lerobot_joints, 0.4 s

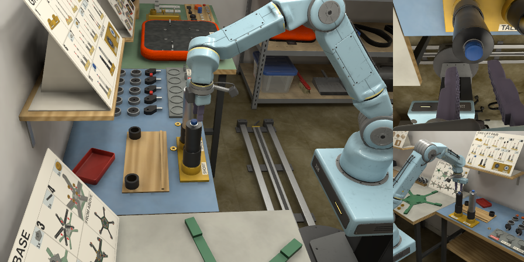R joints 20 34 26 87 -36 74 -24, 608 -39 232, 0 0 -100, 20 -98 -1, 30. Torso joints 469. Camera 740 858 848, -11 -80 -59, -99 10 6
{"j1.pos": 20.5, "j2.pos": 33.9, "j3.pos": 25.5, "j4.pos": 86.7, "j5.pos": -36.1, "j6.pos": 74.4, "j7.pos": -24.2, "grip.pos": 42, "t1.pos": 469.3}

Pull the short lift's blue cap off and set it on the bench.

{"j1.pos": 20.2, "j2.pos": 36.4, "j3.pos": 24.6, "j4.pos": 86.1, "j5.pos": -36.4, "j6.pos": 71.9, "j7.pos": -23.4, "grip.pos": 42, "t1.pos": 469.3}
